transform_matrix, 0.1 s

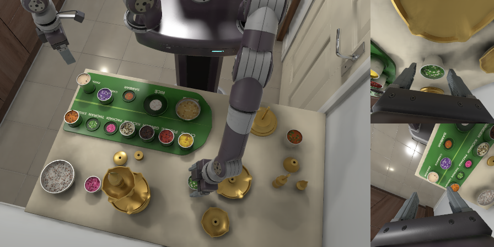R 199 -429 248, 0 -1 -100, 86 51 -1, 70. L 549 23 33, 5 -40 -91, 99 12 -1, 78. Base. Camera 754 23 1007, -40 -5 -92, -9 100 -1
right matrix: -0.507 0.862 -0.001 0.199 0.862 0.506 -0.013 -0.429 -0.011 -0.007 -1.000 0.248; gripper: 0.070
left matrix: -0.116 0.992 0.045 0.549 0.907 0.125 -0.402 0.023 -0.404 -0.006 -0.915 0.033; gripper: 0.078
base: 0.000 0.000 0.000

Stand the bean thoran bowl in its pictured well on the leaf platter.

right matrix: -0.506 0.862 -0.001 0.199 0.862 0.506 -0.013 -0.428 -0.011 -0.007 -1.000 0.248
left matrix: -0.116 0.992 0.049 0.549 0.907 0.126 -0.402 0.023 -0.405 -0.002 -0.914 0.027
